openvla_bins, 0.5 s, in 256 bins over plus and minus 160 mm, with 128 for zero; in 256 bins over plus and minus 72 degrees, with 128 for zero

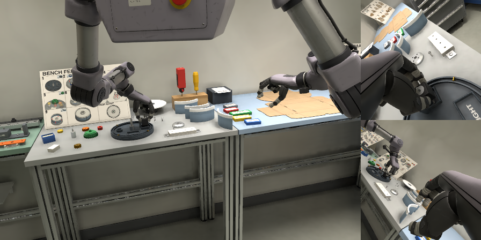R 325 -78 1129, -37 67 64, -64 -69 35, 40, tips 15 19 124, 23 74 126, 5 75 125, -11 40 66, -27 38 60. L -164 -6 1362, 6 94 34, -97 13 -21, 23, tips 15 -29 124, 22 -66 126, 5 -66 125, -12 -42 56, -28 -39 51. Base. Camera 503, -6 -94 -34

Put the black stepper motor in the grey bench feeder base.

128 128 128 128 128 128 108 128 128 128 128 128 128 128 128 128 128 128 128 128 128 128 126 132 130 127 131 126 20 128 128 128 128 128 128 128 128 128 128 128 128 128 128 128 128 128 128
